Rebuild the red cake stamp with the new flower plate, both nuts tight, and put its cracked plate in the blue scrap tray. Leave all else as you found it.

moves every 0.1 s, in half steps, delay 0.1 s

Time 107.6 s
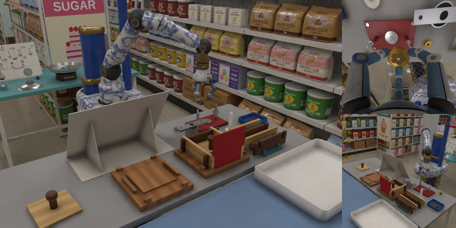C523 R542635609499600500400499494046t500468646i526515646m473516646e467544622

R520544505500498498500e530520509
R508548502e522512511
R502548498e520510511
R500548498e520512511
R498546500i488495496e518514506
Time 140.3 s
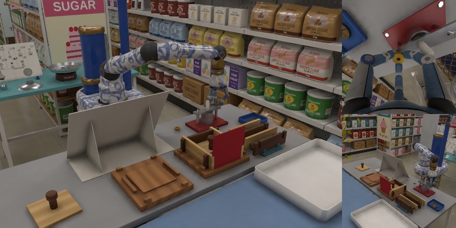C523 R558644617501600500408501539024t500480646i516510646m482510646e478574599

R500506500
R500498500t500507497i493495497m510495496
hold
R500500500
hold
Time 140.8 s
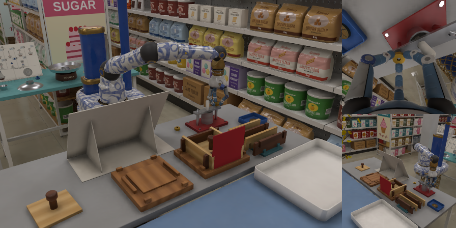C523 R558644617501600500408501539024t500481646i516510646m482510646e478574599

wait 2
R500500500500504502500t499506497i494496497m509495496
R498502500502516502500
R498502500502556502500
R498502500500596502500i492496497
R498502502500614502500t499507497i491496497m510494495e500482512
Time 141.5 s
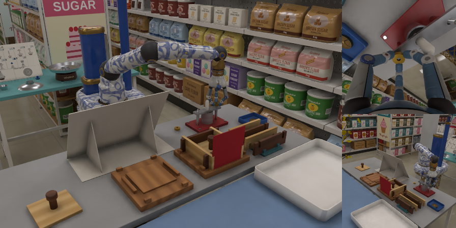C523 R557644617500600500431500572024t500480646i517509646m482511646e478572601

R498502502500618502500t499508497i490496496m511493495
R498502502502620502500t499509496i489495495m512493494
R500502502502618502500
R500502502502618504500m512492494e504486516
R500502502500618504500i489496496
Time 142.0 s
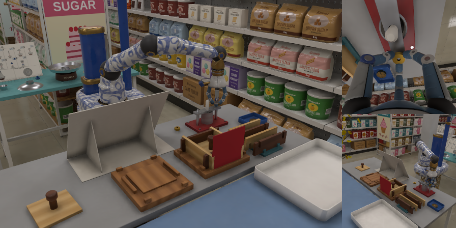C523 R557644618500600500544500590023t500481645i517509646m482511646e478567605

R500502502500618502500
R500502502500618502500
R502502502502620502500e503488520
R502502502502620502500
R502504502500618502500
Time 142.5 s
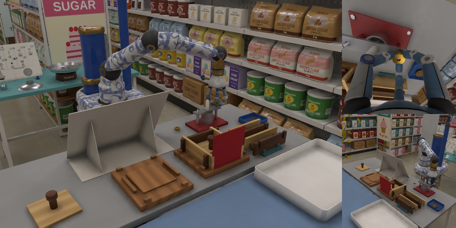C523 R558644618500600500600500510023t500481645i516509646m482511646e479562611

R502504502500616502500
R502504500502618502500e505490520
R502504500502620502500
R502504500500620502500
R502504500500618502500e505492522
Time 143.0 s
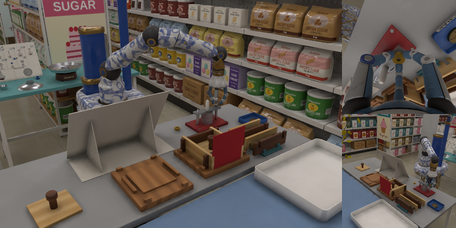C523 R558644618500600500553500415023t500481645i516509646m482510646e480558618

R500504500500618502500
R500504500502618502500
R500504500502618502500
R500506500500618502500
R500506500500618504500e507498520
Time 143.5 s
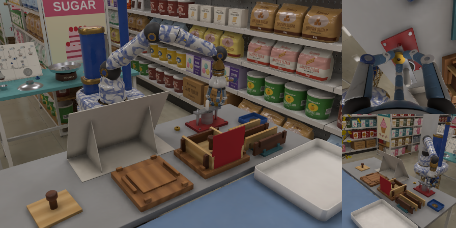C523 R558644617500600500439500421023t500481645i516509646m482511646e481556625

R500506500500620504500
R498506500500620502500
R498506500500608502500t500506498i492497497m508494496
R500502502500564502500t500502499i497499499m503498499
R500498504500508500500t500499500i500501500m499500500
